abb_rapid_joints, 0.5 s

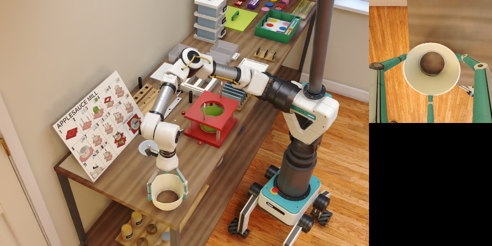R joints -39 142 45 76 -59 73 38, 710 -242 850, 8 2 -100, -97 25 -7, 137, tips 0 -75 200, 64 37 200, -65 37 200. Torso joints 154. Base. Camera 1379 442 2119, -54 -48 -69, -67 75 0
MoveAbsJ [-38.8,142.2,44.8,75.9,-58.9,73.0,38.3], vmax, fine, tool0;
g_MoveTo 136.8;
Set_thumb [0.0,-75.4,200.0];
Set_index [64.5,37.2,200.3];
Set_middle [-64.5,37.3,200.1];
Set_torso [153.9];
Set_base [0.0,0.0,0.0];

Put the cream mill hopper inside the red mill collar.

MoveAbsJ [-25.8,132.9,45.2,89.0,-60.9,81.0,42.8], vmax, fine, tool0;
g_MoveTo 122.3;
Set_thumb [0.0,-66.3,201.4];
Set_index [51.9,29.8,201.6];
Set_middle [-53.4,30.6,201.7];
Set_base [0.2,0.1,0.0];
